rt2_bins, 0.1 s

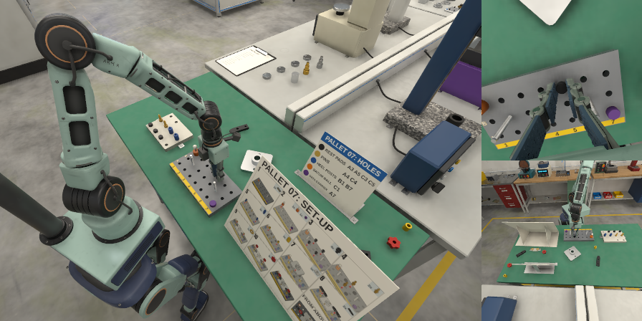R 348 -158 911, 1 0 -100, -41 -91 0, 19. Base. Camera -93 -503 1655, 56 31 -77, 47 -88 -2

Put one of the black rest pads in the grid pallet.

0 128 128 126 128 128 128 255 128 128 128
